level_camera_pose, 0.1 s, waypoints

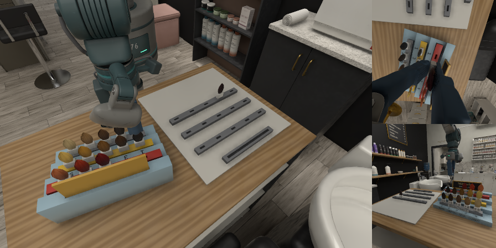R -113 339 280, 1 100 0, 40 0 -92, 11. Base. Camera 551, 1 76 65, 100 -2 0
R472585320501600500540500408011 B500500500

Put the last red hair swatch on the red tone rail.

R464589313501600500540500409008 B500499500
